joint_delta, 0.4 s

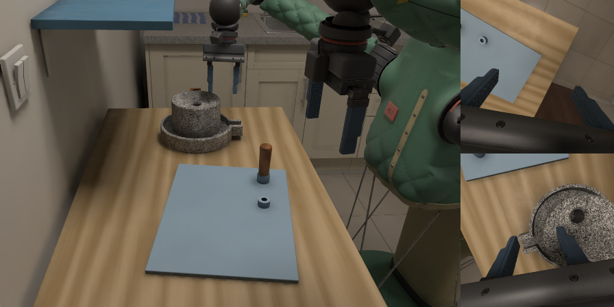R joints 122 49 -104 119 -65 74 -8, 645 -127 163, 7 26 -96, 97 -26 0, 56. L joints 154 62 -128 110 121 -101 41, 609 414 303, 0 0 -100, 0 100 0, 110. Torso joints 469. Camera 899 923 571, -23 -84 -49, -97 24 3

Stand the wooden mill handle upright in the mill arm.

R490444525565439333687500 L500500500501500501501500
